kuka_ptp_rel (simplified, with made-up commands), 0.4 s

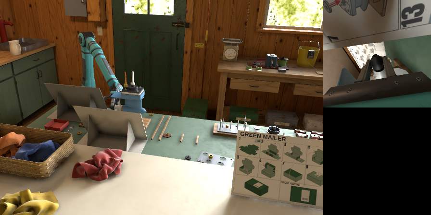R joints -53 0 130 -115 41 47, 568 453 109, 93 25 -27, -27 -1 -96, 32. Base. Camera 2314 1227 967, -89 -21 -41, -24 97 2

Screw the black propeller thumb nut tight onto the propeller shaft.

PTP_REL {A1 1.33, A2 -1.19, A3 -3.47, A4 20.71, A5 -8.19, A6 -17.48}
GRIP(23.5)
